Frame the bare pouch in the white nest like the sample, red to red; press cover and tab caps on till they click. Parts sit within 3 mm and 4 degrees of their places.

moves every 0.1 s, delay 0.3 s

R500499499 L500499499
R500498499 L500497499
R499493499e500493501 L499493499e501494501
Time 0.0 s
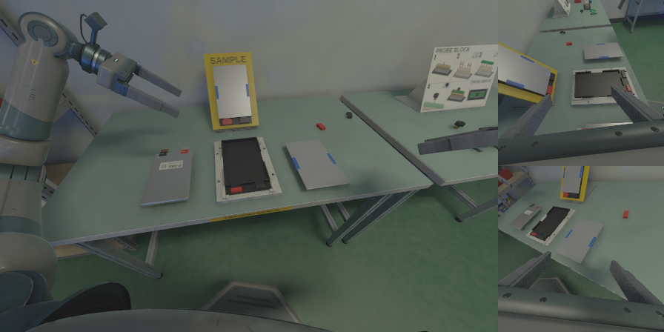C548 R604568325439567543577535553128e662578234 L445563370576562517524497403128e359579307

R499485498e500486501 L499486499e501487500
R499477498e500479501 L499478499e501479500
R500472498e500474501 L500472498e501474502
R500469499e501470502 L500468499e502472503
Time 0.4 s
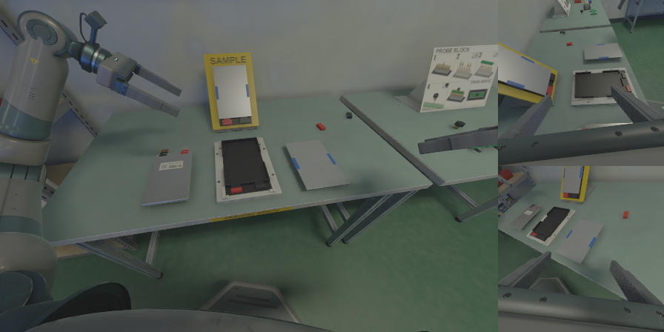C548 R604568325439567543577536553128e662579234 L445563370576562517524497403128e359579307

R500469499e501470502 L500468499e502472503
R500470499e500472502 L499471499e502473502
R500473499e500474501 L499473499e501474501
R499474499e500475501 L499474499e501475501
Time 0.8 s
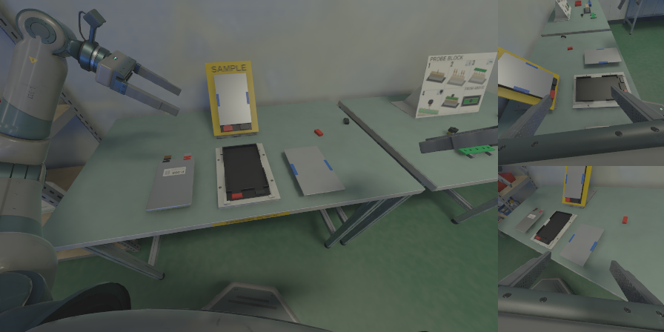C548 R604567325439567543577536553128e662579234 L446562370576562517524497403128e359579308

R499475499e500476501 L500475499e501476501
R499475498e500476501 L500475499e501476501
R500475498e500476501 L500474499e501476501
R500476498e500477501 L499475499e501477501
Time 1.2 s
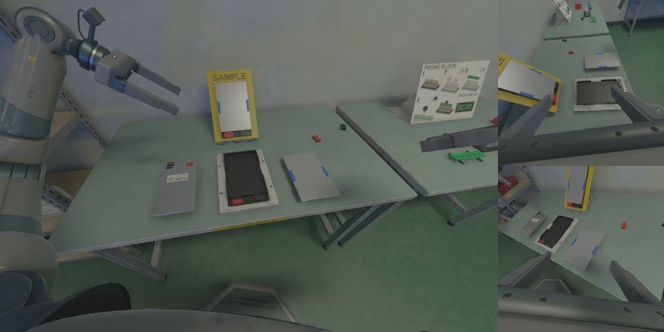C548 R604567325439567543577536553128e663578234 L445561370576562517524497403128e359579308

R500477499e500478501 L499477498e501478501
R500477499e500478501 L499478498e501479500
R499477499e499478501 L500478499e501478500
R499481499e499481500 L500481499e500479498
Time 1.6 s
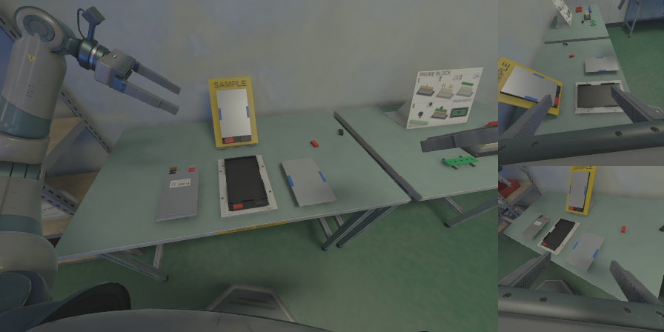C548 R604567325439567543577535553128e663578234 L445561370576562517524497403128e359578308

R499487498 L500487499e500485499
hold
hold
R500499499
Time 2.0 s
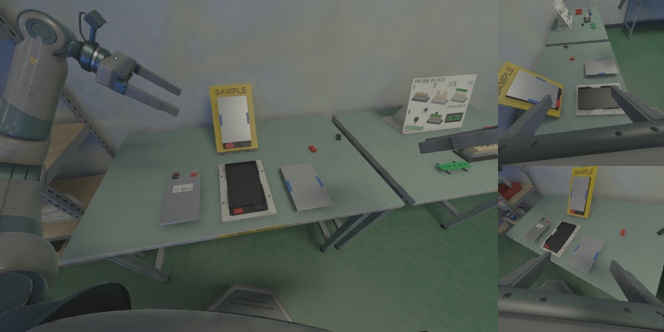C548 R604568325439567543577536553128e662579234 L446563370576562517524497403128e359579307

hold
hold
hold
B501498504
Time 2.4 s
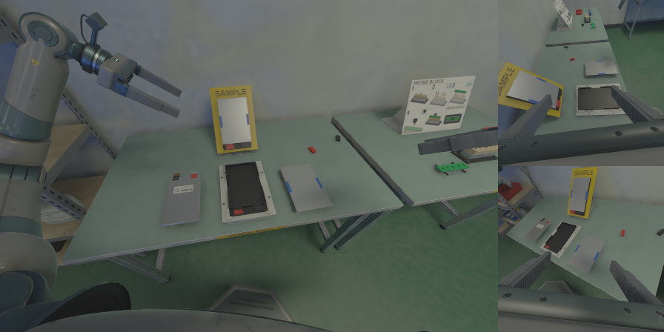C548 R604569325439567543577536553128e662578234 L446563370576562517524497403128e359579307

B503493516
B506485533
B510478548
B512473557
B512472560
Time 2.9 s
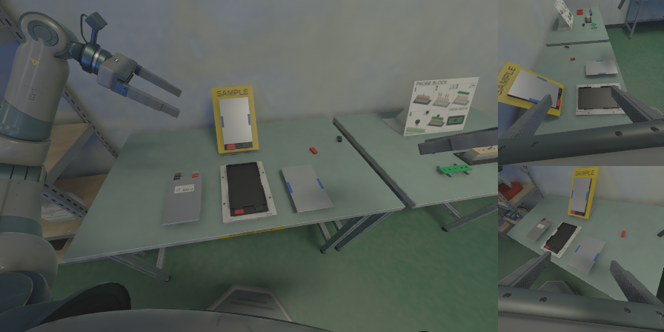C548 R604568325440567543577535553128e663578234 L446563370576562517524497403128e359579307

B512474557
B510479547
B506486531
B502495514
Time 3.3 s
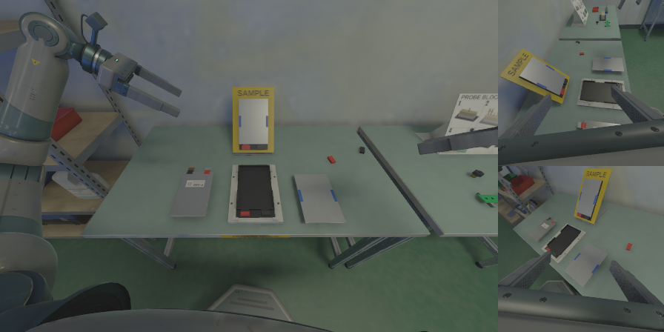C548 R604569325439567543577536553128e662578234 L445563370576563517524497403128e359579307

hold
hold
hold
hold
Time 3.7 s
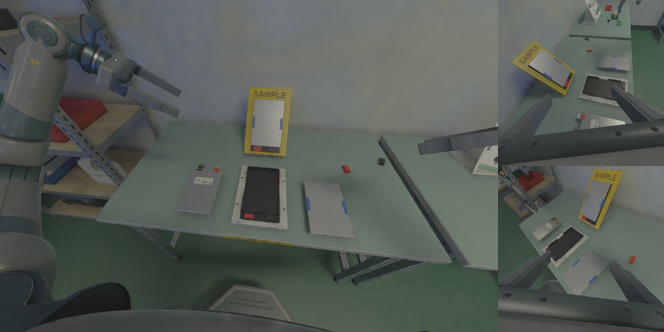C548 R604569325439567543577536553128e662578233 L445563370576563517524497403128e358578306

hold
hold
hold
hold
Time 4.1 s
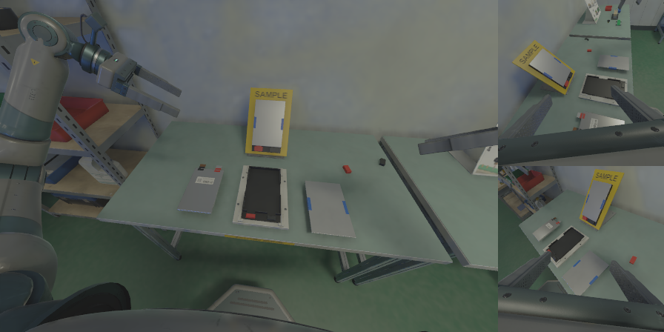C548 R604568325440567543577535553128e663578234 L446563370576562517524497403128e359579307

hold
hold
R497501499499500500460 L500504498501502503500
R493503500499500500460 L500511495503505507500
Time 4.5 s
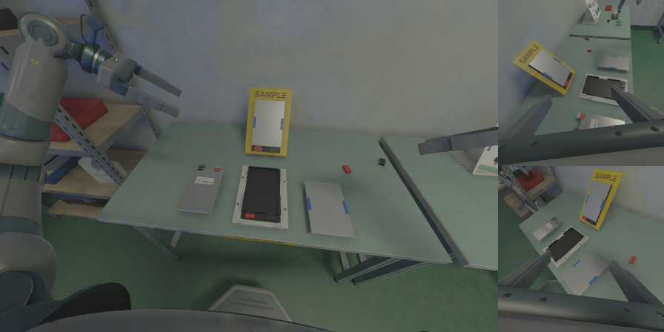C548 R604568325439567543577535553128e662578234 L446563370576562517524497403128e359578307

R485506501497501501460 L501523492505510514500
R478510503496502501460 L502534489507514520500
R469515504494502501460 L503547486509519528500
R461520506492502502463 L504557483511523533500e514493517
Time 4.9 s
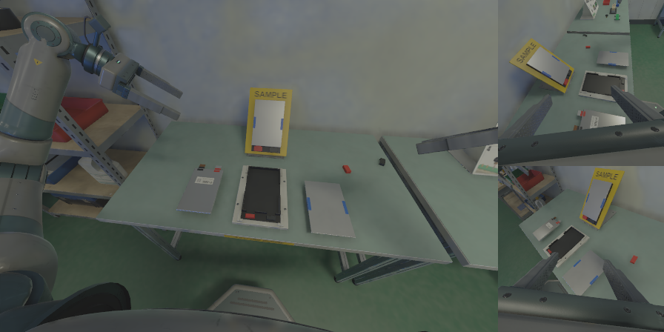C548 R602569325439568542577536553088e662578234 L446566369573566515520500402128e359578308

R451525508490503502500 L507565481510525534500e512489516
R444529509489504502500 L509568480507525533500e513487517
R438531510488505502500 L511568480505524530500e516487519
R435532510488505501500 L511564481503522527500e518489520
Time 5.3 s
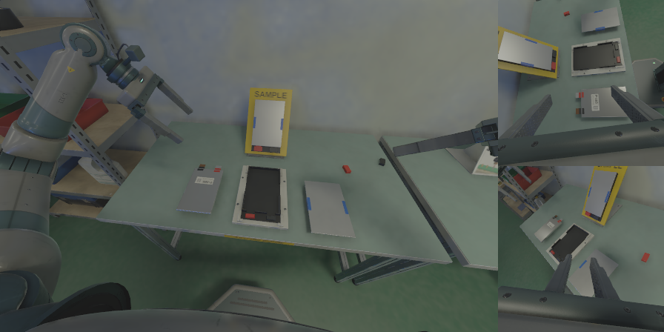C548 R591576327439570538578542547039e662579239 L447584365550586509493514401128e363577312

R434533511488505501500 L510558482502519523500e519493519
R434533511488505501500 L508552484501517520500e520492519
R434533510487506500500 L506545486500515516500e521499517
R434533510488506500500 L504539488500513513500e519504514
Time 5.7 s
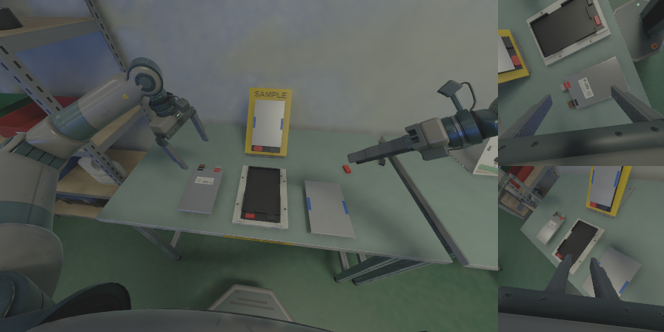C548 R569587331440574530579550536039e655586257 L451608358517598505460511409128e368572318

R433533511488506499500 L502532491499511510500e516505511
R434534511489506499500 L499527492499509507500e509497507
R434533511489506498500 L497521494499507504500
R435533511489507498500 L495516495499506502500
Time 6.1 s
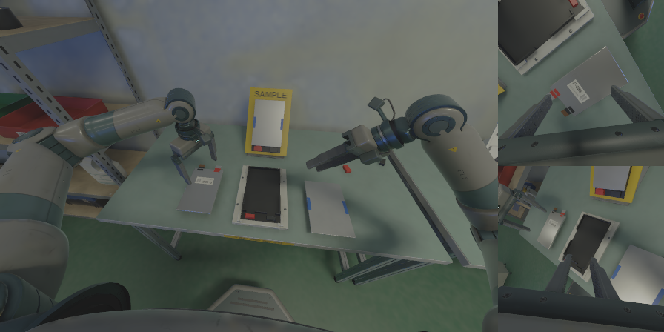C548 R545600336442578522581554522039e642595278 L453625353497600504442502418128e375572324

R435533511489507498500 L493511497498504499500
R435534511490507497500 L491508498498503497500
R436534511490507497500 L489505499498502495500
R439532511491507497500 L488506499499501495500
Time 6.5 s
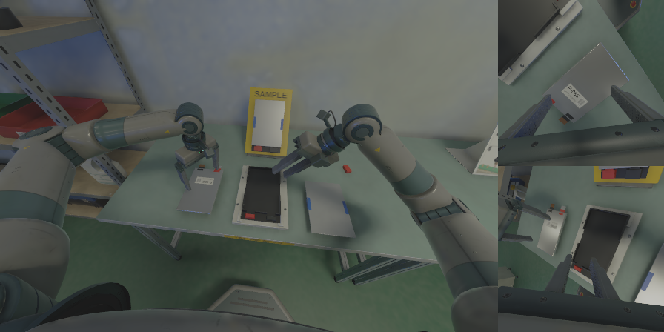C548 R521612340445582514583555507039e623603295 L452632351492600503435497424128e377571325

R452525508493506498500 L491517500499501495500
R468516505496504498500 L494529499
R485508503 L497530499
R495502501500501500500 L500522499500500499500
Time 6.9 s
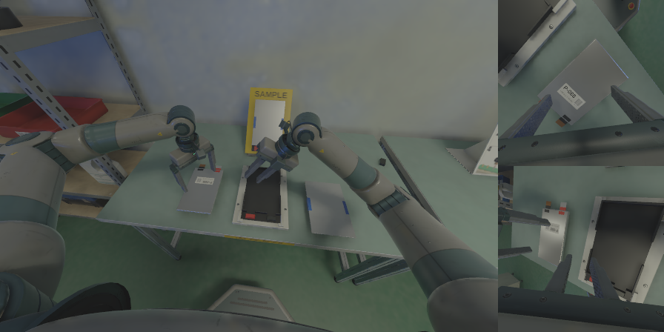C548 R499625344449586507586551493039e601609307 L449635351498600501433499426128e372573321

L501512499
hold
hold
hold
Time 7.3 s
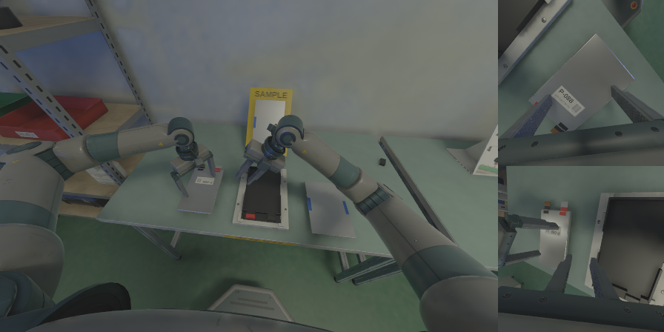C548 R492628346451587506586550489039e593610310 L448645351500600500433500426128e370577318

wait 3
R502499498 L502498498
L502497498
R502498498
hold
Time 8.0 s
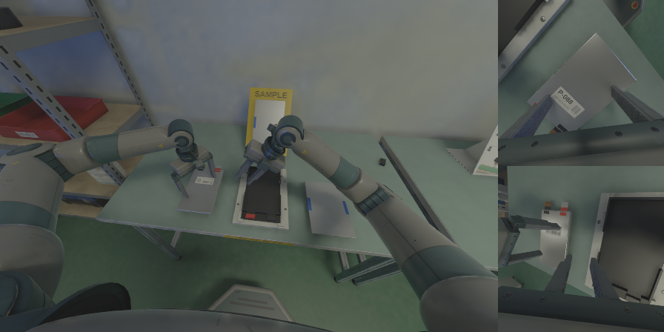C548 R492628346450587507586550489039e593610310 L447646351500600500433500426128e370578317

hold
hold
L502504499500500501500
L502510499500499501500
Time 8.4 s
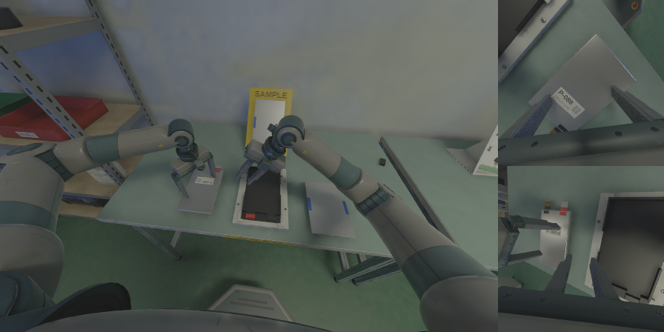C548 R493628345450587507586550489039e593610310 L448646351500600500433500426128e370578317

L502515499500497501500
L501515499500494500500
L501510499500483500500
L500508498500470500500
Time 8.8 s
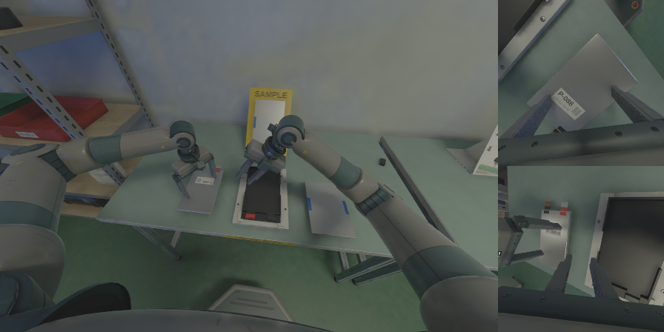C548 R493627346450587507586550489039e593610310 L448648351500600500433500425128e370579318

L500508499500457501500
L500508499500450500500
L500508498500447500500e502510498
L499508497500446500500e502509498
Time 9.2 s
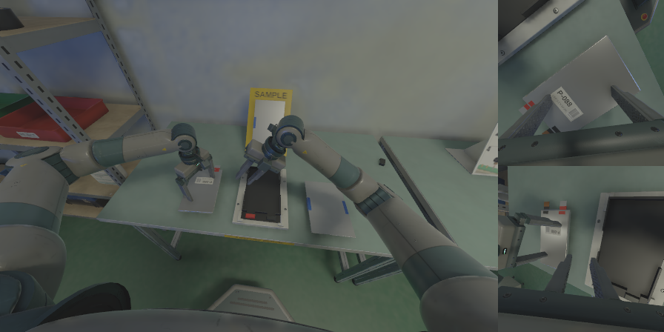C548 R493628346450587507586550490039e593610310 L448650352500600500453500412128e371581318

L500508498500446500500
L500508498500446500500
L500508498500447500500
L500508498500447500500
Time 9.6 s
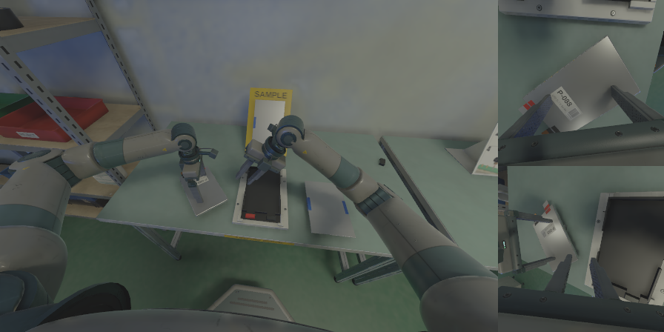C548 R493628346450587507586550489039e593610310 L448650352500600500517500402128e371583317

L500508498500447500500
L500508498500447500500
L500508498500447500500
L500508498500447500500
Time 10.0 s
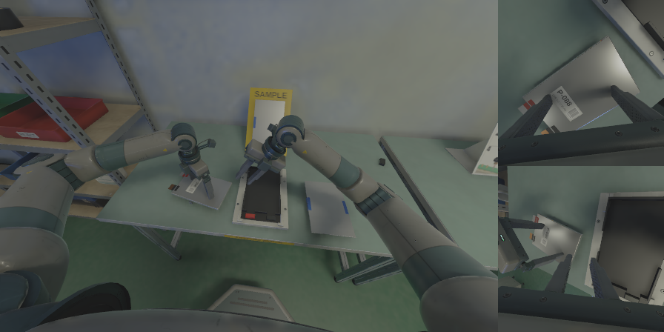C548 R493627346450587507586550489039e593610310 L448650352500600500575500434128e371586317

L500508498500447500500e502510497
L500508498500447500500
L499508498500447500500
L500508498500447500500
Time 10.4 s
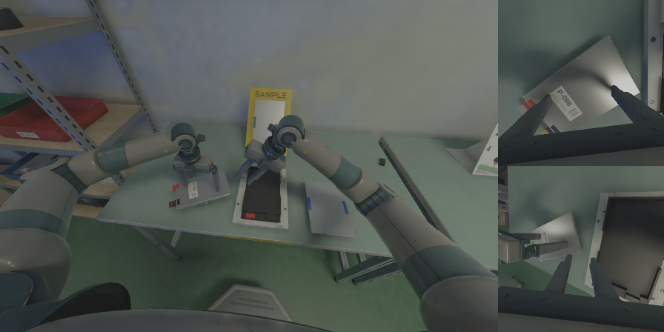C548 R493627346450587507586550489039e593610310 L448650352500600500600500494128e372590316

L500508497500449500500
L500506497500454500500
L500497498500468500500
L500486498500482500500
